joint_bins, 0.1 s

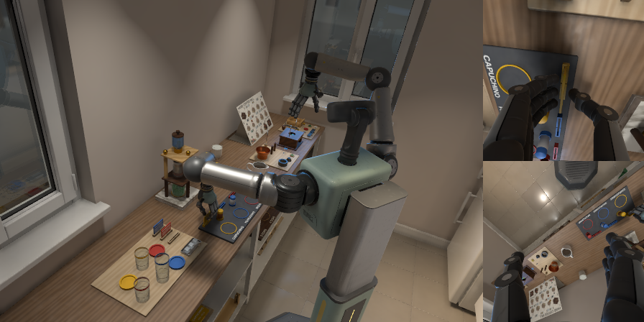R joints 156 11 -143 79 -84 67 39, 525 -194 562, 0 0 -100, 0 100 0, 126, tips 0 -75 145, 23 74 147, 0 74 147, -23 74 147. L joints 91 44 -114 87 -67 6 -12, 545 302 72, -6 -4 -100, 82 57 -7, 16, tips 0 17 145, 23 -16 147, 0 -16 146, -23 -16 147. Torso joints 788. Base. Camera -645 906 1198, 72 -47 -52, -50 -86 9

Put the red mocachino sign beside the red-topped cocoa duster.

128 128 128 128 128 128 128 255 128 128 128 128 128 128 128 128 128 128 128 128 131 132 129 130 126 129 126 32 128 128 128 128 128 128 128 128 128 128 128 128 128 128 128 128
